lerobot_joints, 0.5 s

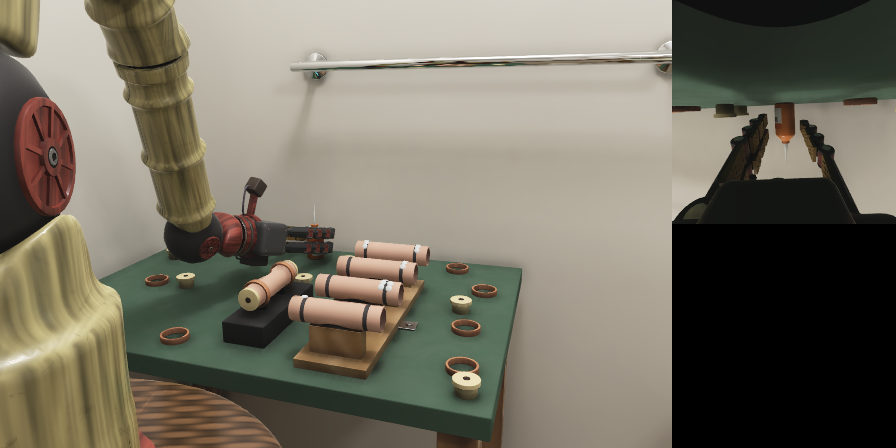R joints 0 21 71 60 -133 54 -21, 779 -167 42, 76 -59 -26, 61 79 -1, 52. Torso joints 150. Camera -233 -183 336, 97 -3 -26, -4 -100 -2
{"j1.pos": 0.3, "j2.pos": 20.9, "j3.pos": 70.7, "j4.pos": 60.4, "j5.pos": -133.5, "j6.pos": 54.3, "j7.pos": -20.8, "grip.pos": 39, "t1.pos": 150.2}

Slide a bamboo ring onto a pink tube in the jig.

{"j1.pos": -5.2, "j2.pos": 14.9, "j3.pos": 60.7, "j4.pos": 70.3, "j5.pos": -100.9, "j6.pos": 50.0, "j7.pos": -38.0, "grip.pos": 37, "t1.pos": 150.3}
